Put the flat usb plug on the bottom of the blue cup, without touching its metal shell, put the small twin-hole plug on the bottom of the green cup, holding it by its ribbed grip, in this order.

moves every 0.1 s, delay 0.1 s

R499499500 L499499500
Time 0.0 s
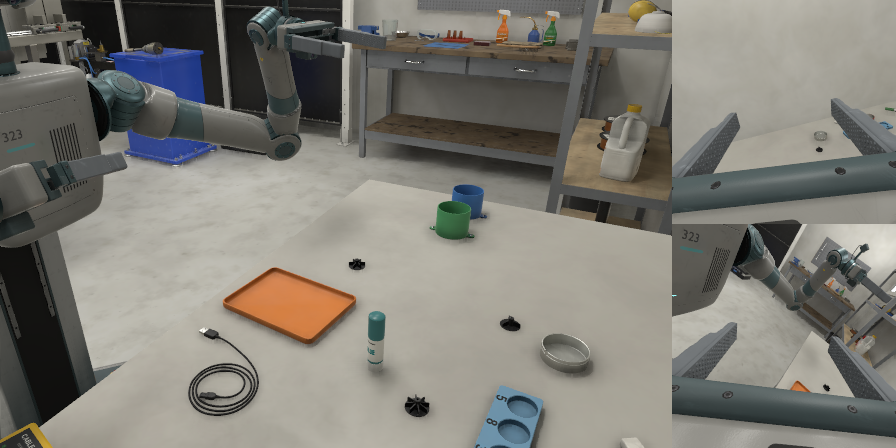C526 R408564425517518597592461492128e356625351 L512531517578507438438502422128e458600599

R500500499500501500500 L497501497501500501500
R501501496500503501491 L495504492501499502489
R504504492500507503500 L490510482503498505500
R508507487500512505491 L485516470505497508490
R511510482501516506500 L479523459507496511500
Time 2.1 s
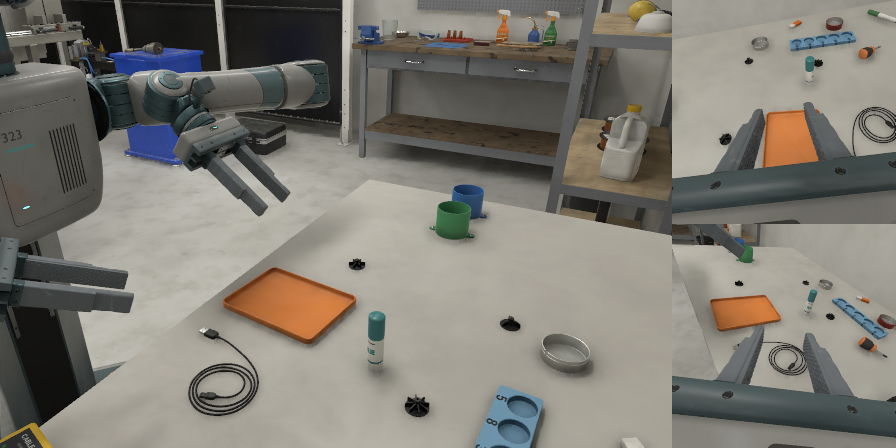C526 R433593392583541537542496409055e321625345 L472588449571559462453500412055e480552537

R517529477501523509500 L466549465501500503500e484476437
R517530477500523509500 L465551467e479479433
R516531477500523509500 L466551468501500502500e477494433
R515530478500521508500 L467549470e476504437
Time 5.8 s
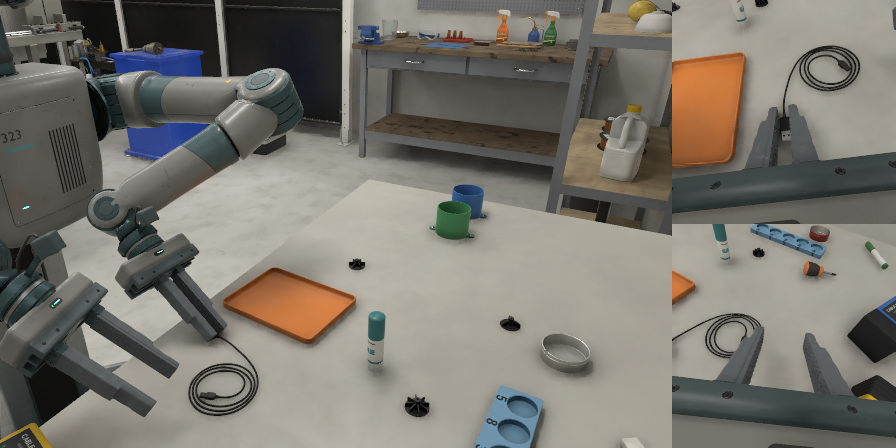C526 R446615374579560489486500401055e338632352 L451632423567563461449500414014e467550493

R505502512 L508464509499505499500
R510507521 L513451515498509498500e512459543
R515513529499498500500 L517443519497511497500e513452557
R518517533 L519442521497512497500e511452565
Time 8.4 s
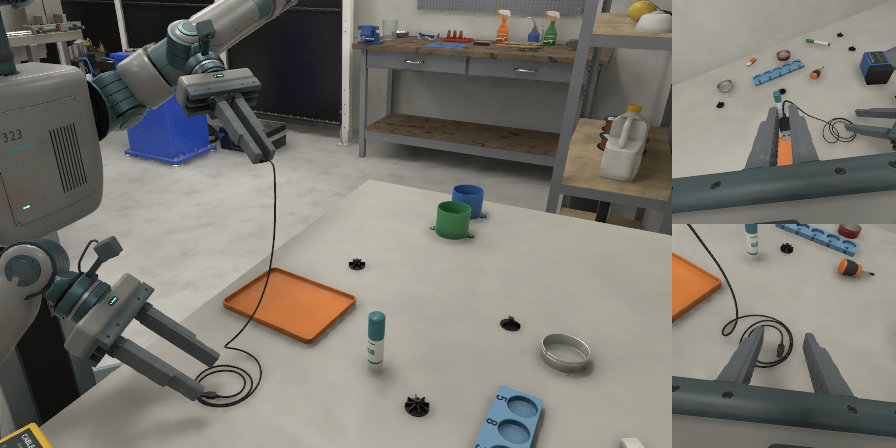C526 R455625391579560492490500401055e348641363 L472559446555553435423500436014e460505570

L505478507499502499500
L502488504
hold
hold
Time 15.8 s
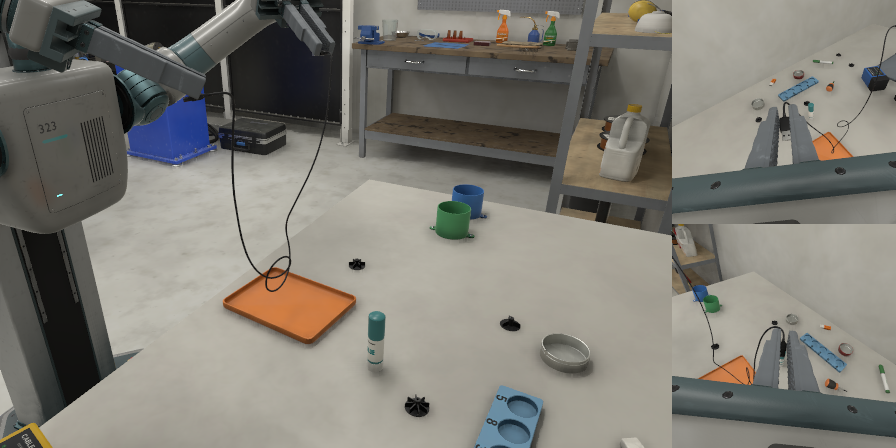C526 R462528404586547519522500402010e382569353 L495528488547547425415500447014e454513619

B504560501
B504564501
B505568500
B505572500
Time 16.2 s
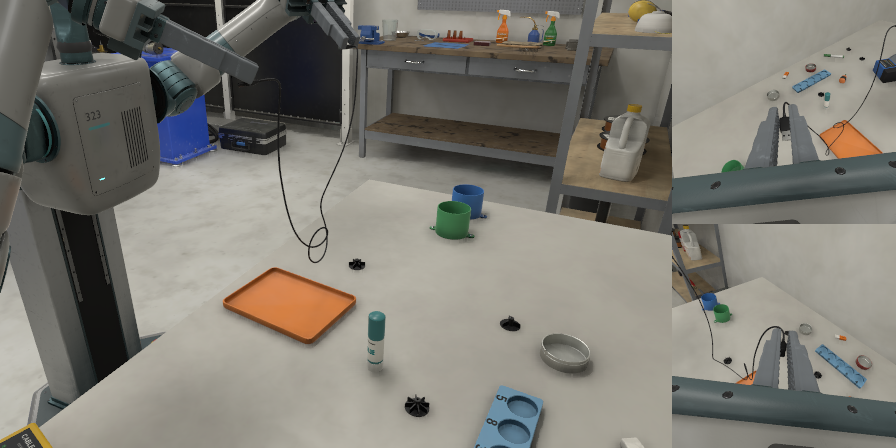C526 R476528430586547520522500402010e396569381 L508528514547547425415500447014e469513647

B505574501
B505575501
B505575501
B505574501
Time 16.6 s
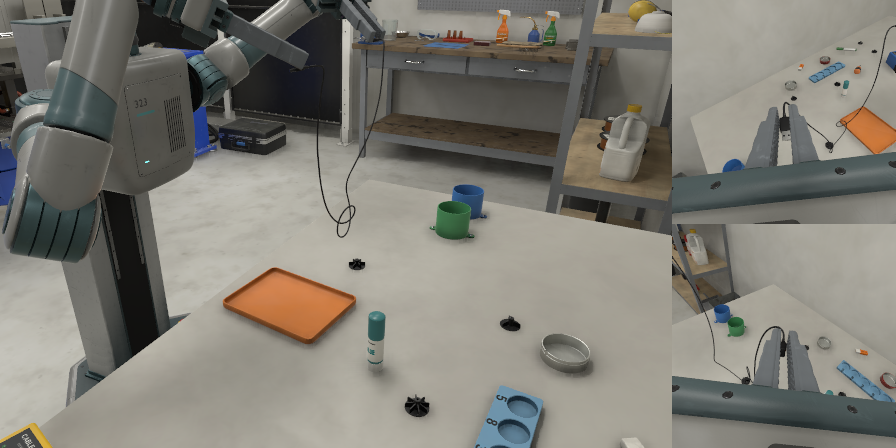C526 R489528455586547520522500402010e407569402 L521528539547547425415500447014e479513668

B505572501
B505571500
B505568500
L499499500 B504564501
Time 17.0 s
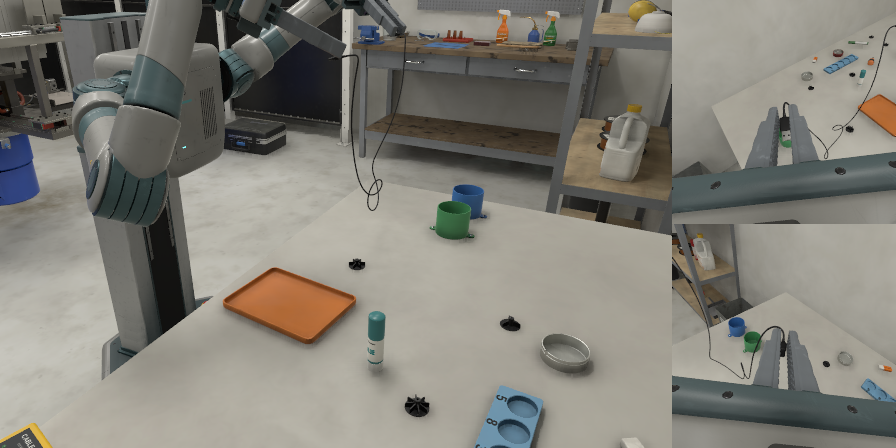C526 R503528482586547520522500403010e422569429 L535528566547547425415500447014e493513696

B504559501
B504554500
B503548500
B503542501
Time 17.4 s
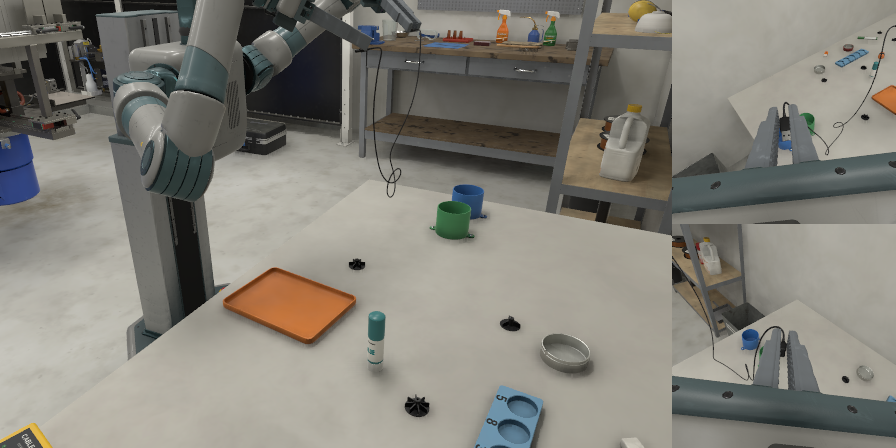C526 R515528506586547520522500403010e435569456 L547528590547547425415500447014e506513723

B502535501
B502528500
B501521500
B501513500
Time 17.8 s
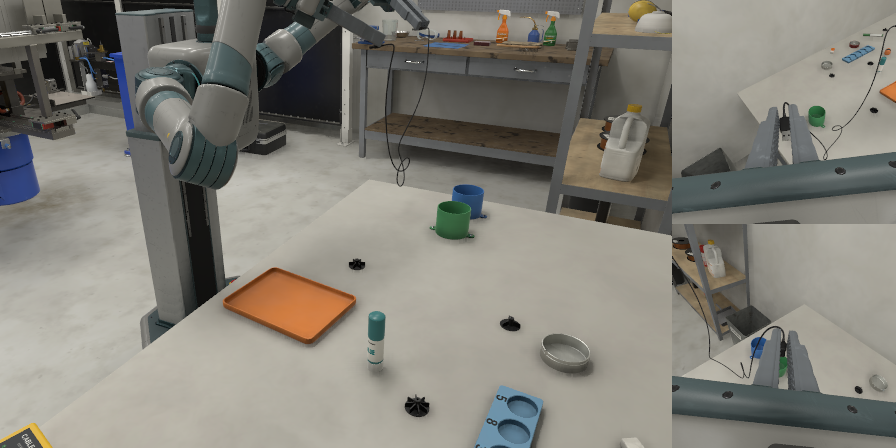C526 R520528517586547520523500403010e440569465 L552528601547547425415500447014e511513732

hold
hold
B500500500
hold
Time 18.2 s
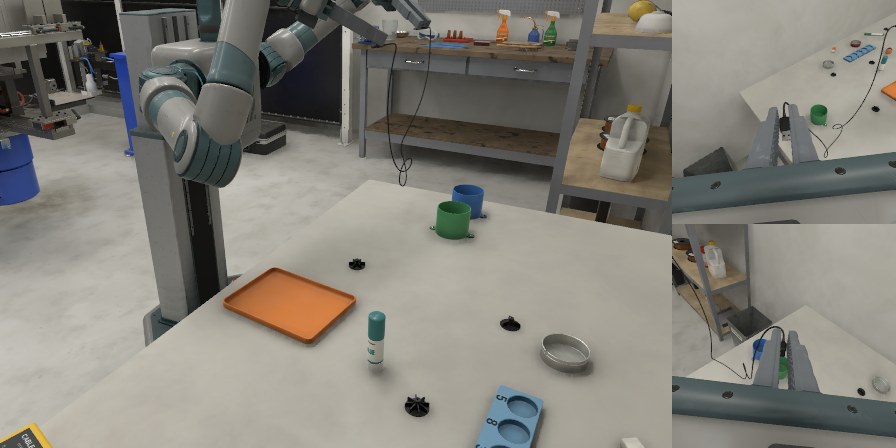C526 R521528518586547520523500403010e442569468 L553528602547547425415500447014e513513735

hold
hold
hold
hold
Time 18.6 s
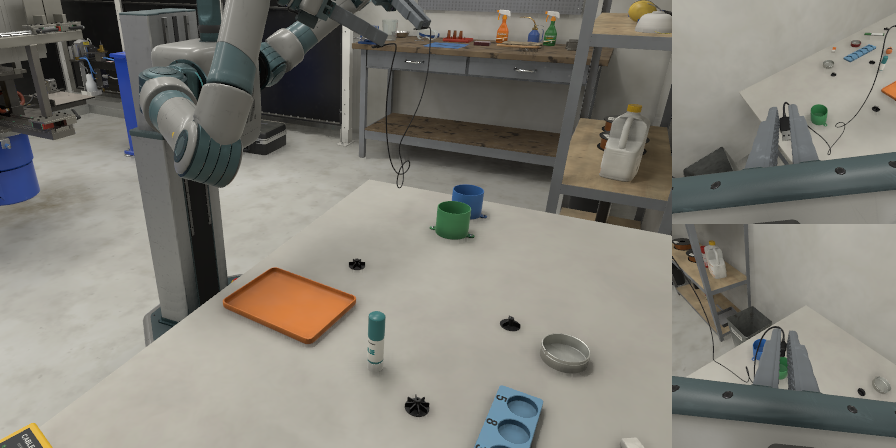C526 R521528519586547520523500403010e442569468 L553528602547547425415500447014e513513735

hold
hold
hold
hold
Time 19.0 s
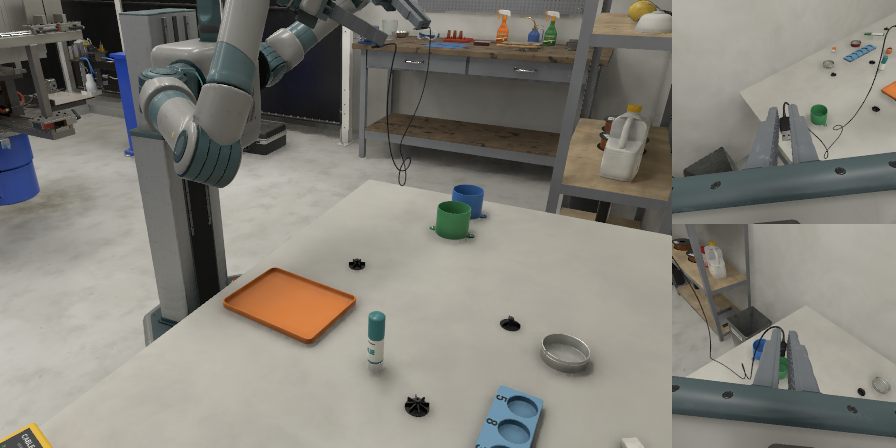C526 R521528519586547520523500403010e442569468 L553528602547547425415500447014e513513735

hold
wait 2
R499502501 L499504498501501501500
R499505501500499501500 L500510494503502501500
R500509501 L501521486505503503500
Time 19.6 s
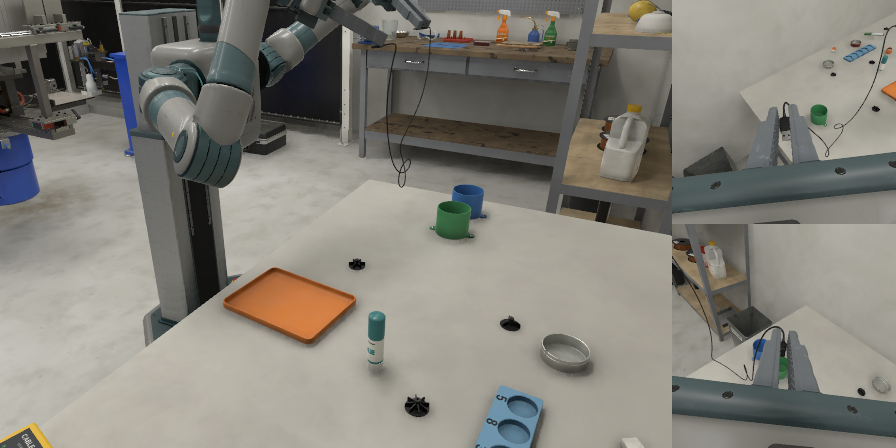C526 R521528519586547520523500403010e442570468 L553529602546548425415500447014e513513735

R500512500500499501500 L502531479508505504500
R501518500499499502500 L503542472510506505500e520496468
R501524500499498503500 L504549468512508506500e523496460
R501529500499497503500 L505553466513508506500
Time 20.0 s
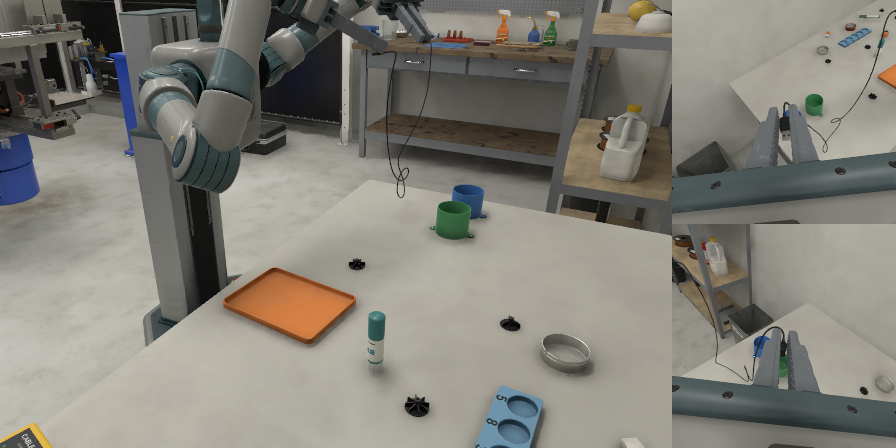C526 R521532519585548521524500403010e441572468 L554538596540556427413500452014e518512728

R501533501500497503500 L507554465514509507500
R502535501499497503500 L509553465515509506500
R502537502499497504500 L511553464515509506500
R503538501499497504500 L512552465515509505500e524509439
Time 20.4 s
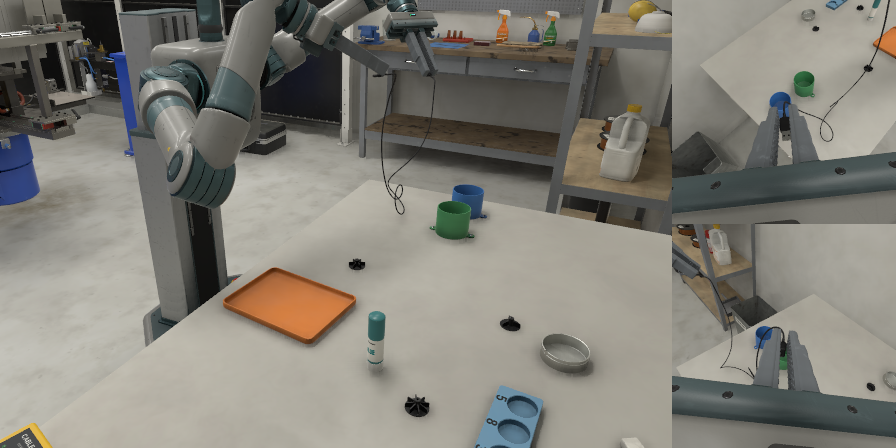C526 R523545519582552523527500404010e437582468 L557559582526572436407500463014e529513707

R502538501499496504500 L514552465515508505500
R502539501499496504500 L515551465515508504500
R502538502499496504500 L517551465515508503500
R503537502499497503500 L519550465515509503500
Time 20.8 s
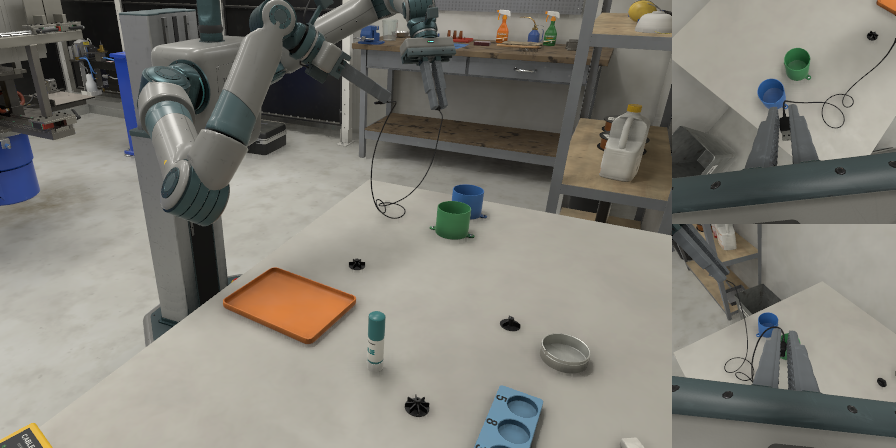C526 R524559519579556526532500405010e433590468 L563578569515584448404500473014e537519685

R502536502499497503500 L521549466515509503500
R502533502499498503500 L522548466515508502500
R501529502499498503500e496518505 L523547467514508501500
R501523502499498502500 L522542470513507500500
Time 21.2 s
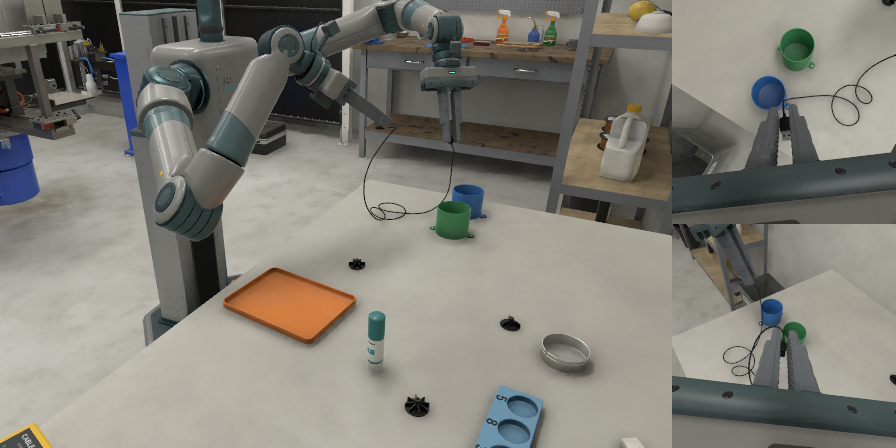C526 R525572519575559528535500406010e429597468 L570596557506593464401499483014e540529659

R501517502499498502500 L520536475511506500500
R501512501 L515526482509505500500
R500508502499499501500 L510517489
L506508495503501499500
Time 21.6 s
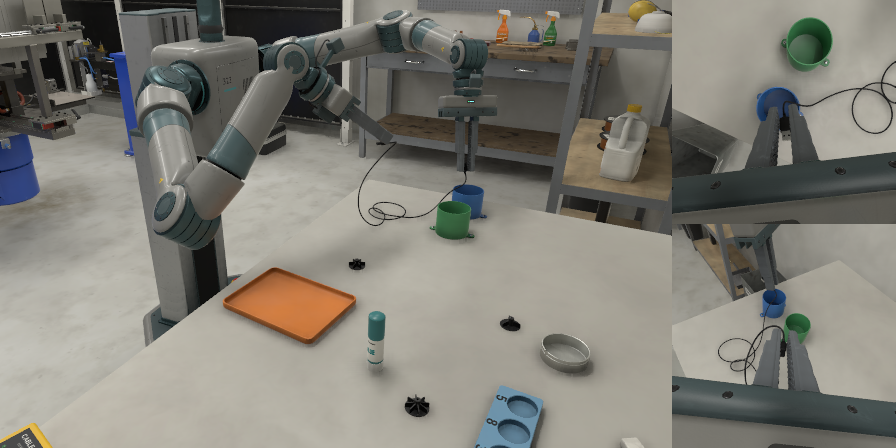C526 R525578519574561529537500407010e428600469 L577608548501597476400499491014e538538640

R499501502 L503502499501500499500
hold
hold
hold
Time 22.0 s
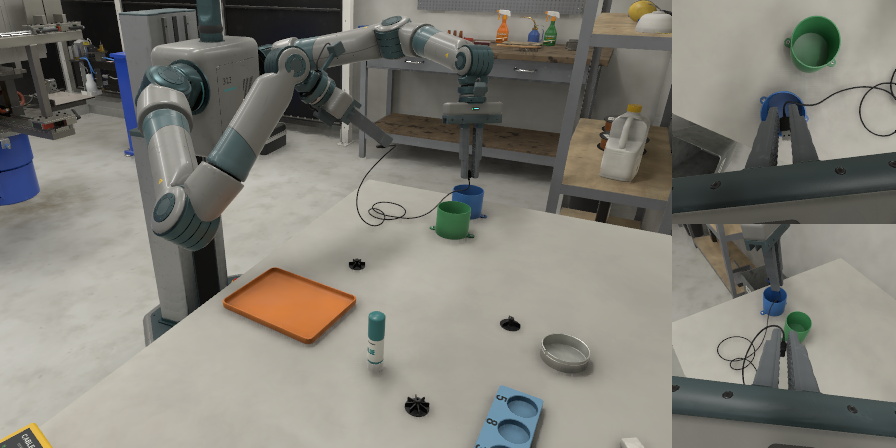C526 R525579519573562529537500407010e428600469 L578610547502597478400500492014e538539638

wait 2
R500498502 L499498502
L500498503
hold
R499499502
R499499502
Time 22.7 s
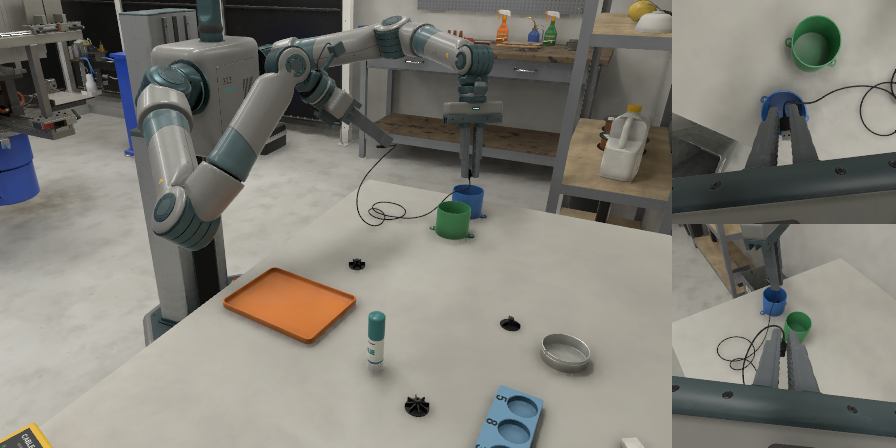C526 R525579519573562529537500407010e428600469 L578610547502597478400500492014e538539638

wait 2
L499502501
L500507500
L501518500
L502527500
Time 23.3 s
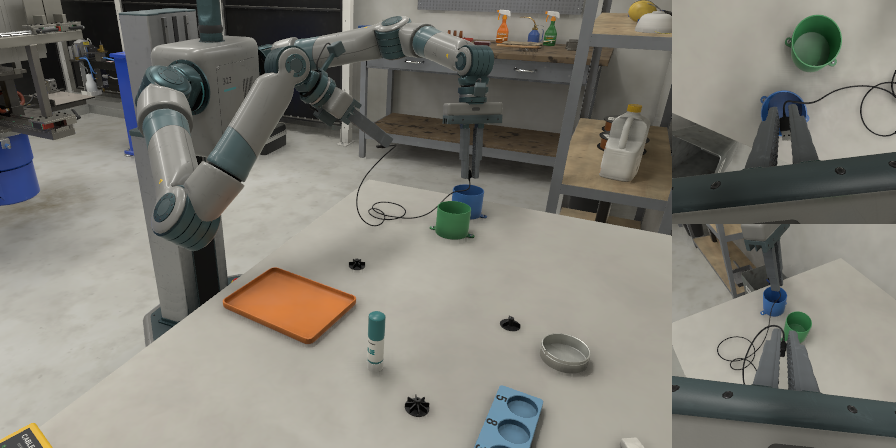C526 R525579519573562529537500407010e428600469 L579611547502597478400500492014e538540638

L501535500
L500538500
L499534500
L499528500
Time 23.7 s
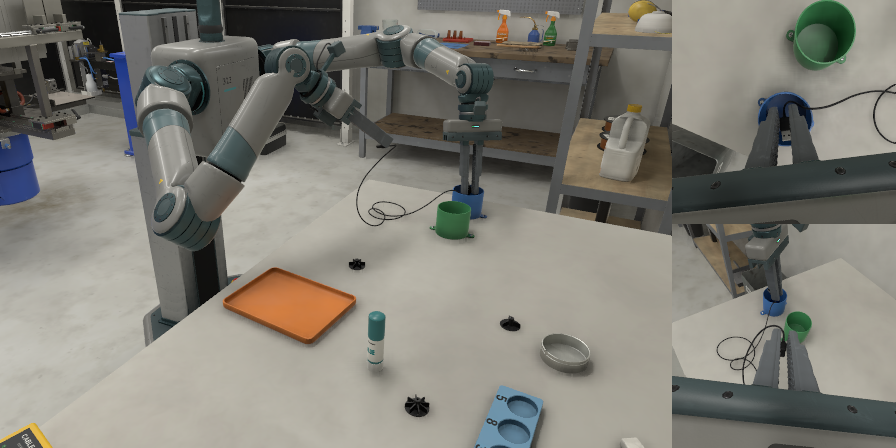C526 R525579519573562529537500407010e428600469 L579622546502598478400500492014e539546637

L499518500
L499511501500500500510e499508494
L499504501500500500507e498503495
hold
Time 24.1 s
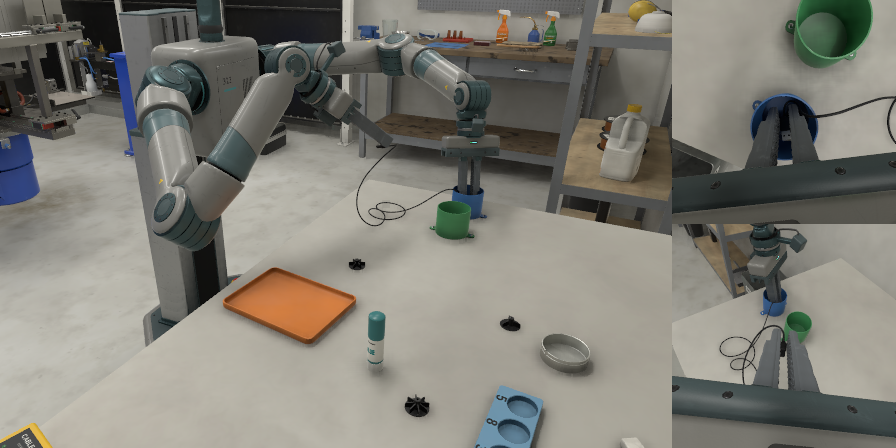C526 R525579519573562529537500407010e428600469 L579630546502598478400500492024e539550636

hold
hold
hold
hold
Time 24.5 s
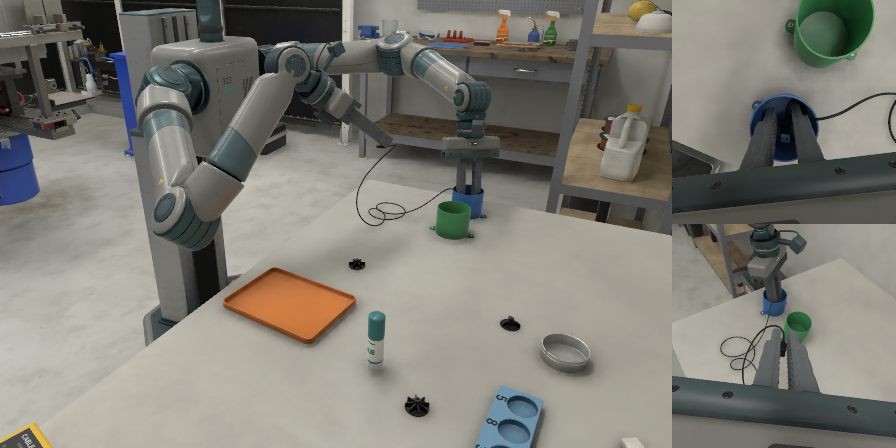C526 R525579519573562529537500407010e428600469 L579630546502598478400500492021e539550636

hold
R503500502499500502500 L499494502
R507502502498499504500 L499489502
R514506503497498507500 L500478504
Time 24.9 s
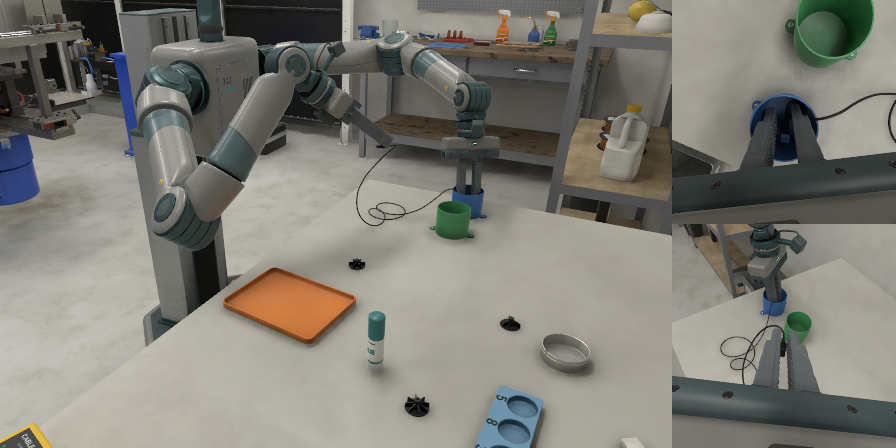C526 R526579519573562529537500407010e430599470 L579630546502598478400500492021e539549636

R520511503496497510500 L500470505
R529516504495497512500 L500460508498500500500
R534520504493496515500 L500456512496500500507
R538523505492496516500 L502457520493500499500
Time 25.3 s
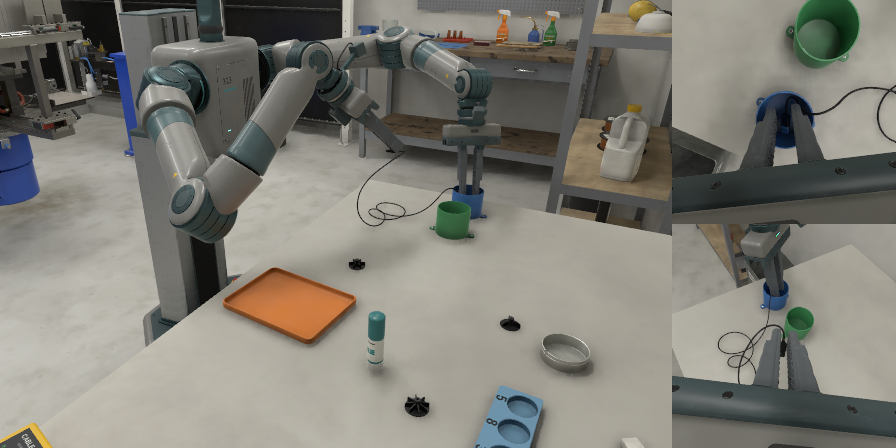C526 R532583520565571529540500408010e438596472 L579621547502597478400500492021e539545638

R540525505491496517500 L504460526489500499537
R541528505491496517500e546471522 L506464533484500499500
R541530505490495517500e545469524 L508468538481500499539
R541532504490495516500 L509470541478501499500
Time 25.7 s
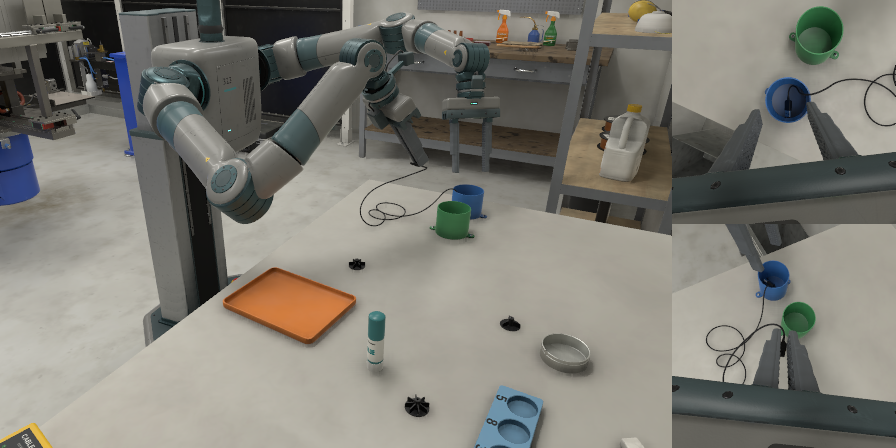C526 R548594522545586524546501411010e458585481 L581606556504593464400501491077e543537663

R539533504491496515500 L509472542478501499535
R534530503492497514500 L508475538480501500500e501515571
R528526502492497512500 L507479533483500500500
R520519501494498508500 L504484523487500500500
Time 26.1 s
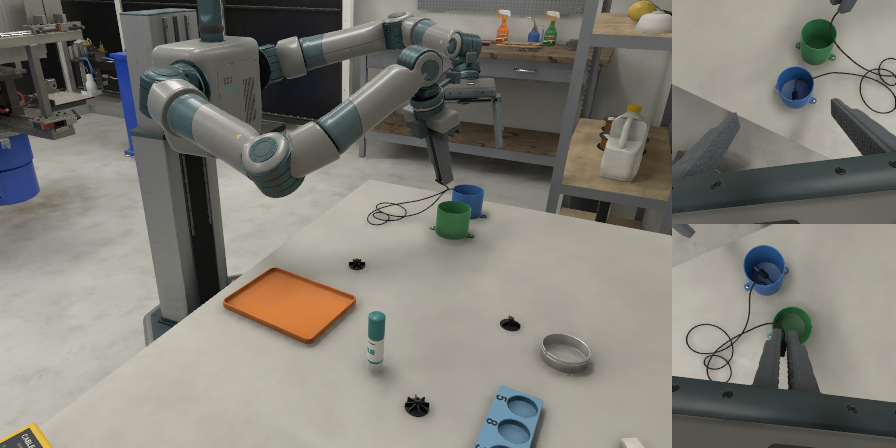C526 R562605523526595516551501414010e472579493 L584597570505581442400501492128e544540689

R512513500495498505500 L502489516491500500500
R506507500 L500493508
R502502499499500501500
hold
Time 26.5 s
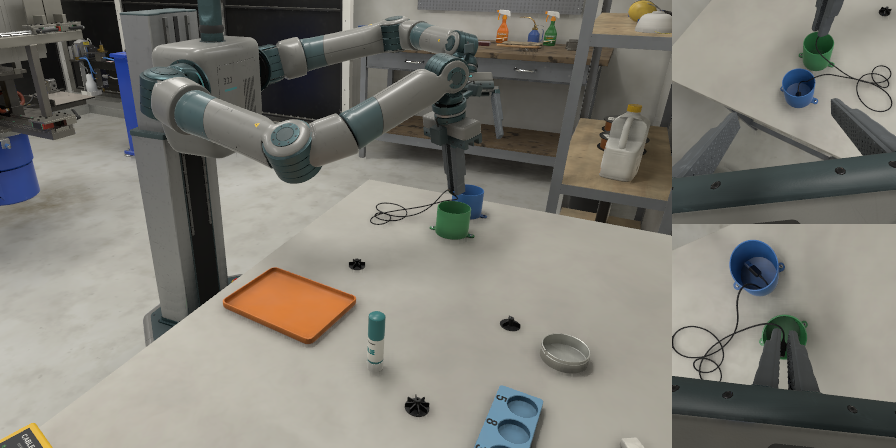C526 R566609524519597512553500415010e476577497 L585593576506575434400500492128e543542697

hold
hold
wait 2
L498499499
R498499499 L498500498
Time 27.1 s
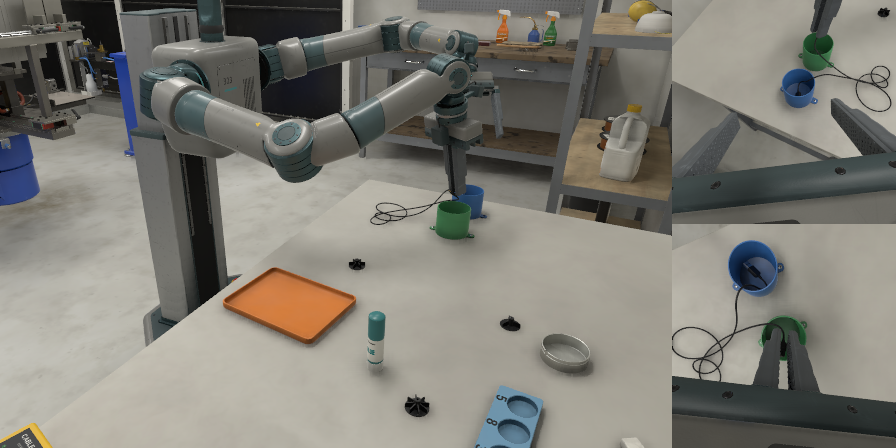C526 R566609524519597512552500415010e477577498 L585593576505574433400500492128e543543697

hold
hold
hold
hold
